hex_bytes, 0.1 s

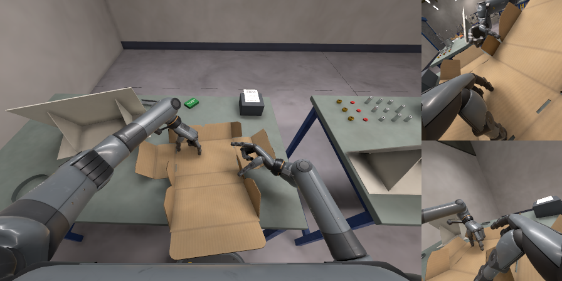R 104 564 354, -92 38 -2, -13 -25 96, 73, tips 17 -15 121, 29 105 124, 6 44 75, -13 40 66. L -100 643 449, -4 98 -20, -100 -2 9, 56, tips 16 2 123, 28 -96 124, 6 -44 75, -13 -40 67. Base. Head 0 52. Camera 659, 0 79 62, 100 0 0

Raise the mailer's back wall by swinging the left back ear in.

8008008008008008006917FD80180C800800800800800800800800800800800800800800800926800800800800800800800800800800800800800800800800800
